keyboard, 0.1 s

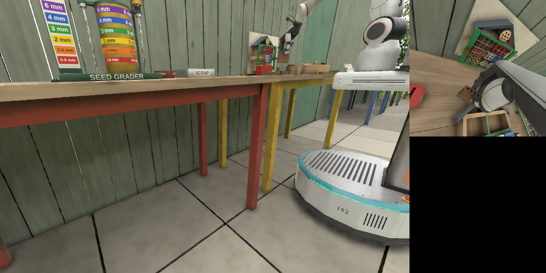R 650 -162 1539, -4 100 0, -19 -1 98, 13, tips 22 50 176, 34 84 178, 8 84 177, -14 60 79, -31 59 72. Base. Camera 807, -1 33 94, 100 2 0

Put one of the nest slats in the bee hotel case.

> d14 s8 q4 x13
